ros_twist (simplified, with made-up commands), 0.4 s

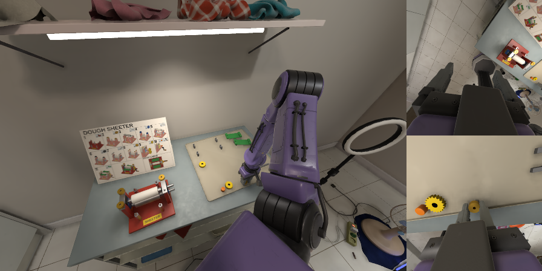R 242 -490 32, 0 0 -100, -34 -94 0, 25. L 550 300 475, 0 0 -100, 0 -100 0, 94. Base. Head -42 42. Camera 112 -57 717, 55 -50 -67, -67 -74 0

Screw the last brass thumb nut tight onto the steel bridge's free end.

right_twist: {linear: {x: 0.016, y: 0.003, z: 0.197}, angular: {x: 0.00, y: 0.00, z: 0.12}}
right_gripper: {position: 0.000}
left_twist: {linear: {x: 0.000, y: 0.000, z: 0.000}, angular: {x: 0.00, y: 0.00, z: 0.00}}
left_gripper: {position: 0.094}
cmd_vel: {linear: {x: 0.000, y: 0.000}, angular: {z: 0.000}}
head: {pan: 0.00, tilt: 0.00}
